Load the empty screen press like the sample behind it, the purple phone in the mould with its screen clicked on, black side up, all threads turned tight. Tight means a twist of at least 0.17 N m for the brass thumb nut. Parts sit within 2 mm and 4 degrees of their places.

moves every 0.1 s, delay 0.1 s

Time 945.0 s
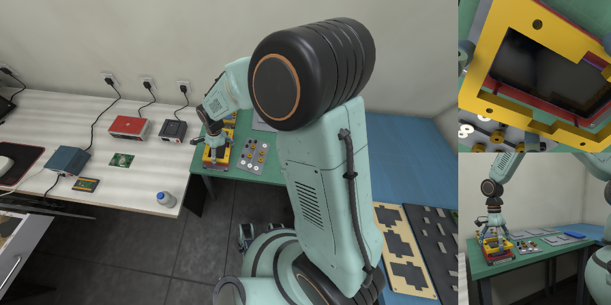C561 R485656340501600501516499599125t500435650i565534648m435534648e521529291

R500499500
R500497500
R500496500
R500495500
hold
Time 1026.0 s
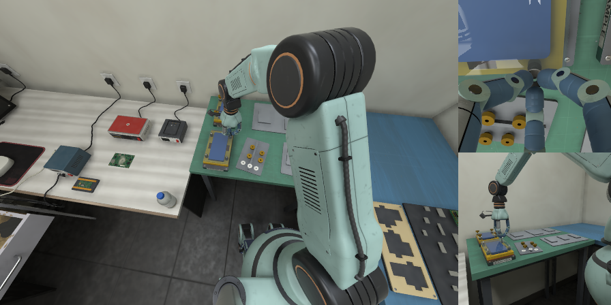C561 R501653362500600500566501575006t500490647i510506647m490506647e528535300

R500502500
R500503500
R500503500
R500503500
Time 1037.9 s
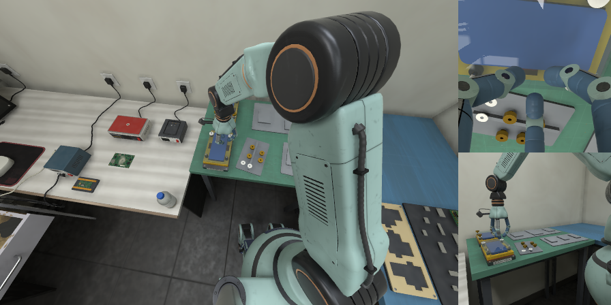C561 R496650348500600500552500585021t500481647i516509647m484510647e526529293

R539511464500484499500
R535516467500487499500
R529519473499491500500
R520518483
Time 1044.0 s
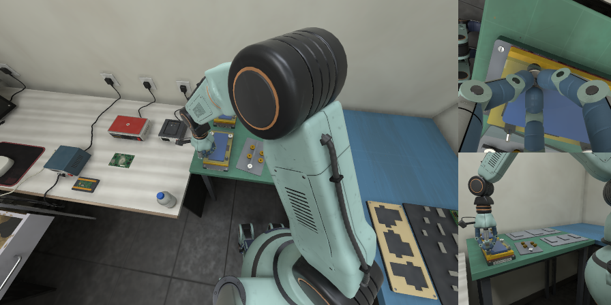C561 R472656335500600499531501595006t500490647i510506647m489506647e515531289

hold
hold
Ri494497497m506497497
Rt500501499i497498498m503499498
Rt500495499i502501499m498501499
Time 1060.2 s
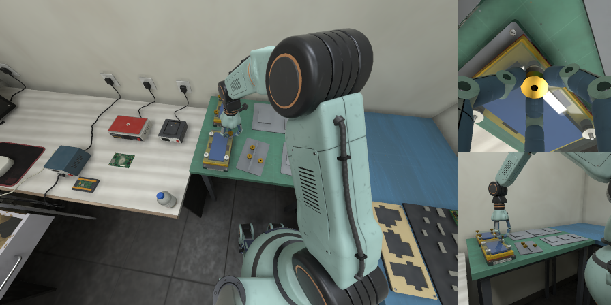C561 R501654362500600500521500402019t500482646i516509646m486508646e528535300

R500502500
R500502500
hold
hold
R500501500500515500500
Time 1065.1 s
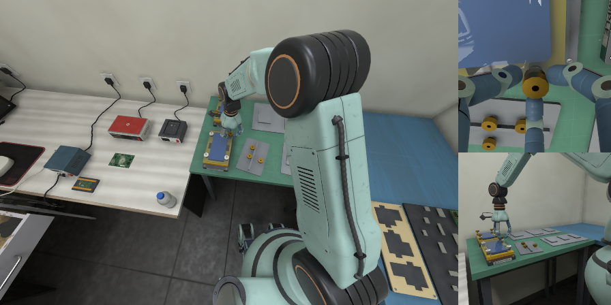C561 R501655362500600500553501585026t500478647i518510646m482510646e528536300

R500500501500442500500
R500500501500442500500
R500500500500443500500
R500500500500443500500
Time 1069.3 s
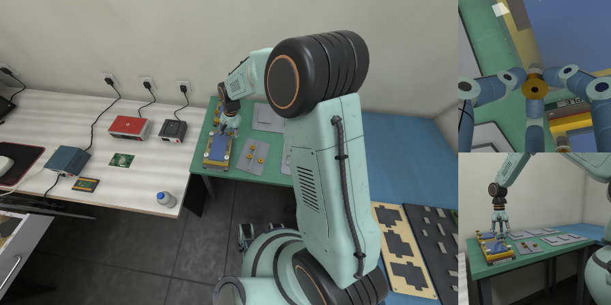C561 R501655362500600499465501594018t500483646i515508646m485509646e528536301

R500500500500558500500
R500500500500558500500i484493491m515489491
R501500500501557500500
R501500500501557500500
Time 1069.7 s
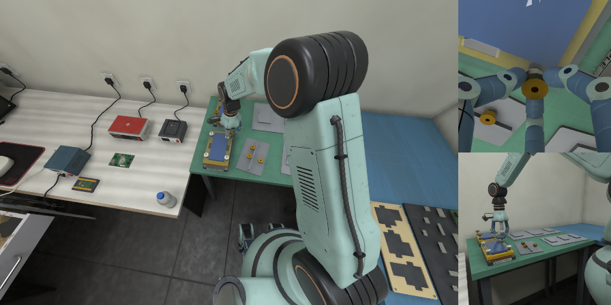C561 R501655362500600499539501592018t500483646i515508646m485509646e528536301

R501500500500557500500
R501500500500557500500
R500500499500558500500
R500500499500558500500
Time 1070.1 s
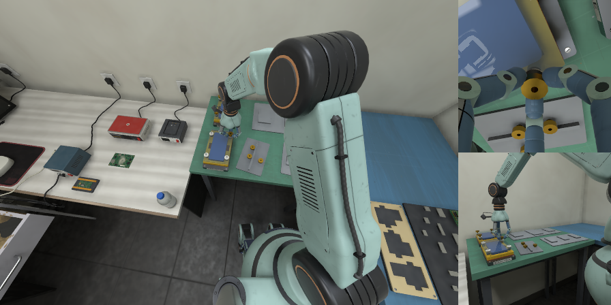C561 R501655362500600499595500530018t500483647i515508646m485509646e528536301

R501500499500557500500
R501500499500558500500
R500500499500558500500
R500500499500554500500
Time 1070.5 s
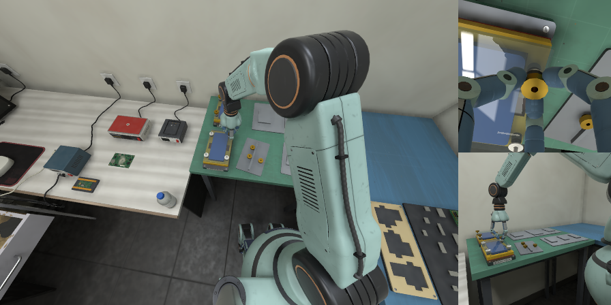C561 R501655362499600499584500446018t500483647i515508646m485509646e528536301

R500500499500533500500
R500500499500512500500
hold
hold
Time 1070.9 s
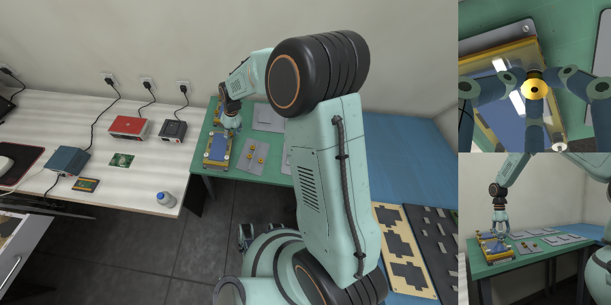C561 R501655362499600500556500417018t500483647i515508646m485508646e528536301

R500500499500493499500t500510495i488495494m512492493
R500500499500483499500t500503498i496498498m504497498
R500500499500466500500t500499500i501500500m499501500
R500500499500450500500t500497500i503501500m498502500
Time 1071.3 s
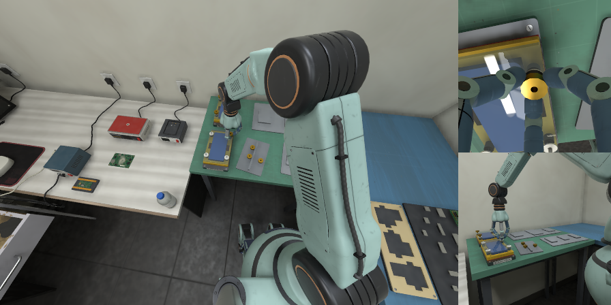C561 R501655362500600500570500429020t500482647i515509646m484508646e528536301

R500500500500444500500i503501500m498503500
R499500500500443500500m498502500
R500500500500442500500m499501500
R500500500500443500500
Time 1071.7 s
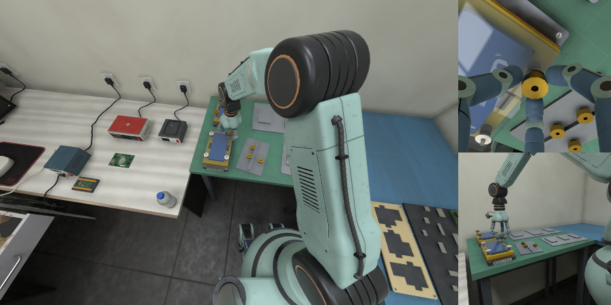C561 R501655362500600500599500515026t500479647i518510646m482510646e528536300

R500500501499443500500t500499500
R500500501499442500500
R500500500500443500500i501501500
R500500499500442500500
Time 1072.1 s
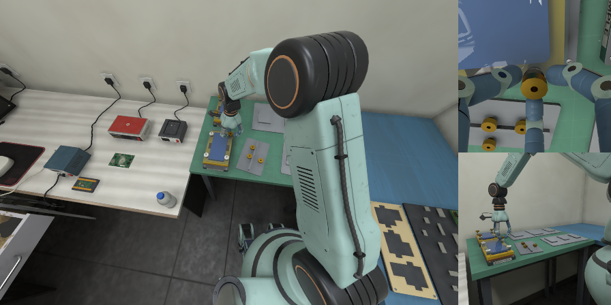C561 R501655362500600499553501585026t500478647i518510646m482510646e528536301

R500500499500442500500
R500500500500443500500m499501500
R500500501500443500500
R500500501500442500500
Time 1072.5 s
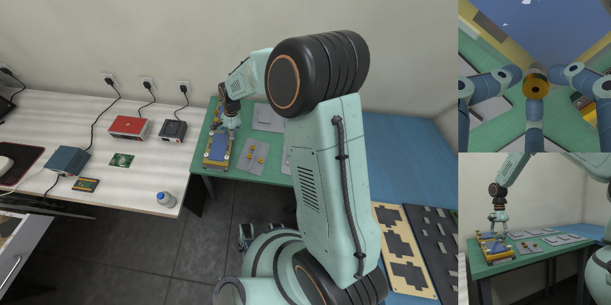C561 R501655362500600500470500595028t500478647i519511646m481511646e528536301

R500500500500443500500
R500500500500442500500
R500500500500443500500
R500500500500443500500
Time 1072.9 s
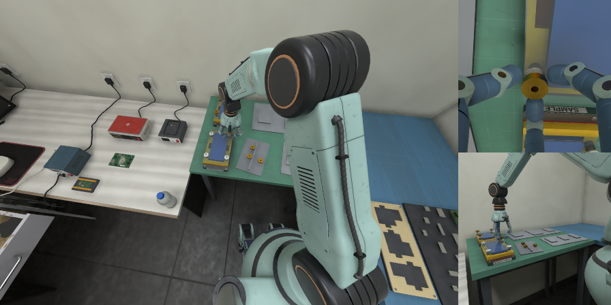C561 R501655362499600500408500538028t500478647i519511646m481511646e528536301

R500500500500443500500
R500500500500443500500
R500500500500443499500
R500500500500442499500
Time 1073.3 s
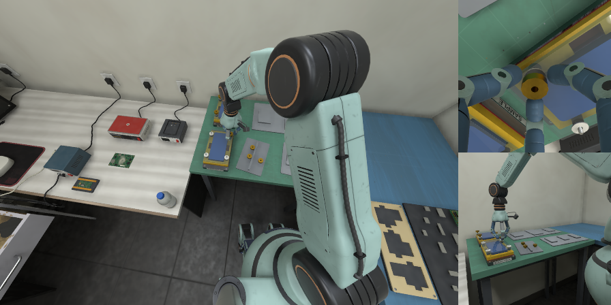C561 R501655362500600499411500455028t500478647i519511646m481511646e528536301

R500500500500443500500
R500500500500443500500
R500500500500443500500
R500500500500446500500
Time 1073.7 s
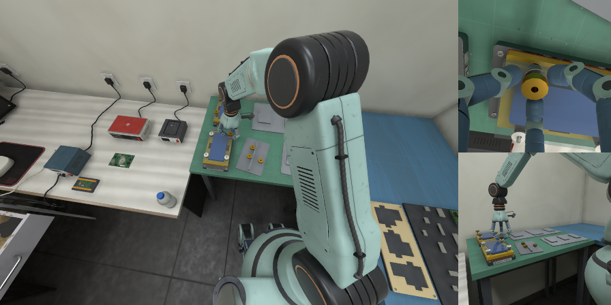C561 R501655362500600500466499406028t500478647i519511646m481511646e528536301

R500500500500459500500
R500500500500474500500t500505500i496498500m503498500
R500500500500488500500
Rt500505500i496498500m503498500
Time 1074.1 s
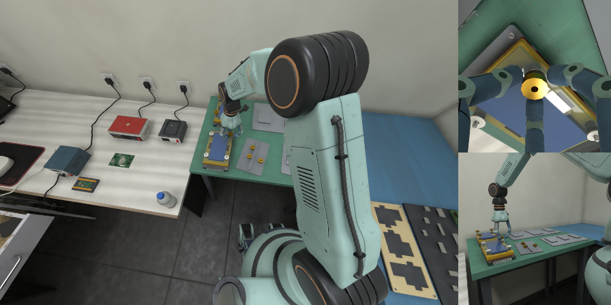C561 R501655362500600499520500402023t500481647i517510646m482510646e528536301

Rt500500499i496498500m503498500
R500500499i501500500m504498500
Rt500505498i496497498m503498498
Rt500511496i490494495m509495495
Rt500512496i488494494m510495495
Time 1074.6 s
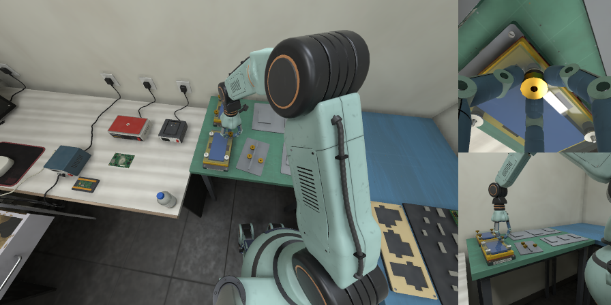C561 R501655362500600500520500402021t500481647i516509647m484509646e528536301

R500500500500502500500t500512496i488494494m510494495
R500500499500514500500t500512495i487493493m512493494
R500500499500529500500t500513494i485492492m514492493
R500500499500543500500t500514493i484492491m514491492
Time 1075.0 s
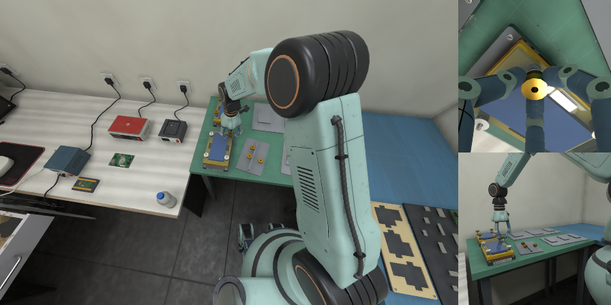C561 R501655362500600500505500400019t500483647i515508646m485509646e528536301

R500500499500553500500
R500500499500557500500m513490492
R500500500500558500500
R499500500500558500500
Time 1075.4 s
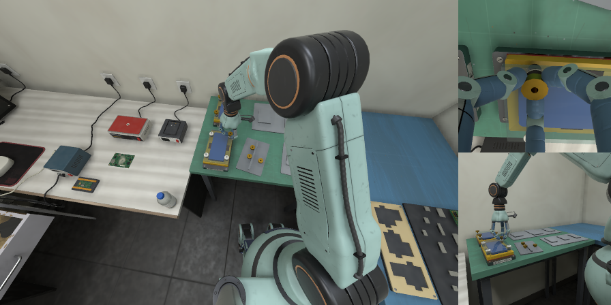C561 R501655362500600500433500426018t500483646i515507646m485509646e528536301

R499499500500557500500
R500499500500558500500
R500500500500557500500t500513494i484494492
R500500500500557500500
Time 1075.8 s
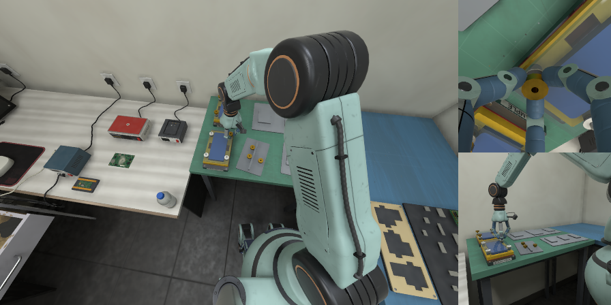C561 R501655362500600499401500514018t500483646i515508646m485509646e528536301

R500500500500557500500
R500500500500558500500
R500500500500558500500
R500500500501558500500
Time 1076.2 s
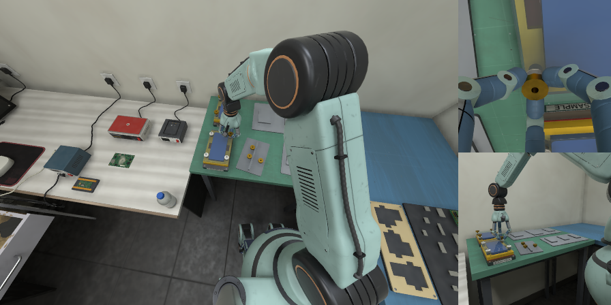C561 R501655362500600499438501578018t500483646i515508646m485509646e528536301

R500500500501557500500m513489492
R500500501500558500500
R501500501500557501500
R501499500500557500500
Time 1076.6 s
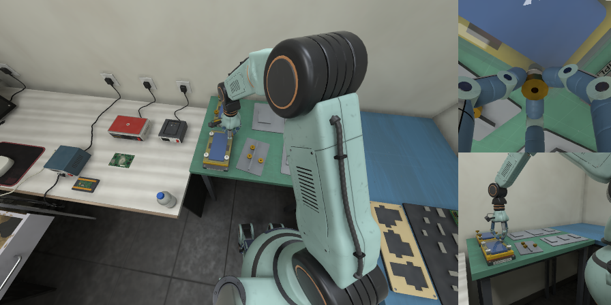C561 R501656362500600499519501598018t500483647i515508646m485509646e528536301

R501500500500558500500
R501500500500558500500i483494491
R501499500500557500500
R501500500500557500500
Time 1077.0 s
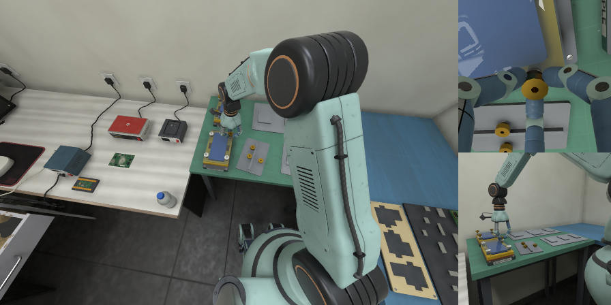C561 R501655362499600499587501550018t500483647i515508646m485509646e528536301

R501500499500558500500
R501500499500557499500
R501500499500558499500
R500500499500558500500
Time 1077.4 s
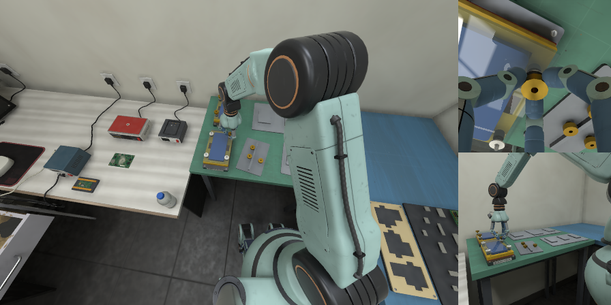C561 R501656362500600499594500466018t500483647i514508646m485509646e528536301

R500500499500553500500
R500499499500534500500
hold
R500500499500502500500
